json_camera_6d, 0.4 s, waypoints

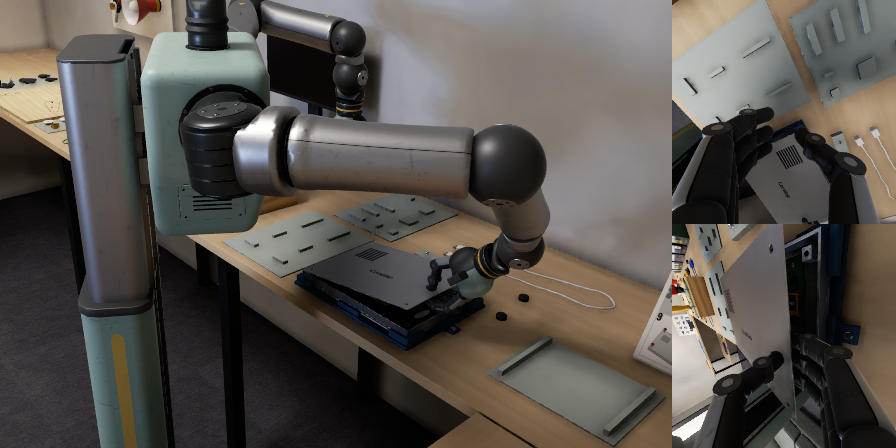R 191 127 1332, -49 39 78, 44 88 -16, 0, tips 0 -9 144, 23 8 146, 0 8 146, -23 8 147. L 27 -114 1618, -2 91 42, 98 -6 16, 24, tips 0 22 145, 23 -20 147, 0 -20 147, -23 -20 147. Base. Camera 1532, 2 -91 -42
{"right": {"position": [0.191, 0.127, 1.332], "rotation": [0.754, -0.264, 0.601, 0.439, 0.884, -0.163], "gripper": 0.000, "thumb": [0.000, -0.009, 0.144], "index": [0.023, 0.008, 0.146], "middle": [0.000, 0.008, 0.146], "ring": [-0.023, 0.008, 0.147]}, "left": {"position": [0.027, -0.114, 1.618], "rotation": [-0.173, -0.422, 0.890, 0.985, -0.057, 0.164], "gripper": 0.024, "thumb": [0.000, 0.022, 0.145], "index": [0.023, -0.020, 0.147], "middle": [0.000, -0.020, 0.147], "ring": [-0.023, -0.020, 0.147]}, "base": [0.000, 0.000, 0.000]}

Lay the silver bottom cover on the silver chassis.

{"right": {"position": [0.194, 0.145, 1.339], "rotation": [0.754, -0.267, 0.600, 0.488, 0.839, -0.240], "gripper": 0.000, "thumb": [0.000, -0.007, 0.143], "index": [0.023, 0.003, 0.144], "middle": [0.000, 0.005, 0.145], "ring": [-0.023, 0.004, 0.145]}, "left": {"position": [0.027, -0.114, 1.618], "rotation": [-0.173, -0.421, 0.890, 0.985, -0.058, 0.164], "gripper": 0.024, "thumb": [0.000, 0.022, 0.146], "index": [0.023, -0.021, 0.147], "middle": [0.000, -0.021, 0.147], "ring": [-0.023, -0.021, 0.147]}, "base": [0.000, 0.000, 0.000]}
